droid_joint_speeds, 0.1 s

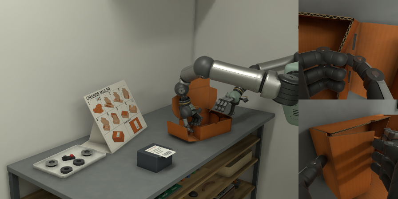R joints 97 50 -110 106 -33 20 69, 549 -69 96, 8 71 -70, 7 70 71, 76, tips 0 -46 145, 23 48 147, 0 48 146, -23 47 146. L joints 103 23 -122 72 -66 35 46, 591 158 43, -19 -21 -96, 6 97 -22, 0, tips 0 0 145, 23 -11 108, 0 -11 108, -23 -11 108. Torso joints 658. Base. Camera -544 1649 721, 67 -69 -27, -71 -70 2

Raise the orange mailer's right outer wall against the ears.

[0.07, -0.10, -0.03, -0.01, -0.16, -0.08, 0.04, 0.44, 0.000, 0.013, 0.000, 0.000, 0.000, 0.000, 0.000, -0.014, 0.000, 0.000, -0.012, 0.000, 0.00, 0.00, 0.00, 0.00, 0.00, 0.00, 0.00, 1.00, 0.000, 0.000, 0.000, 0.000, 0.000, 0.000, 0.000, 0.000, 0.000, 0.000, 0.000, 0.000, 0.000, 0.000, 0.000, 0.00]
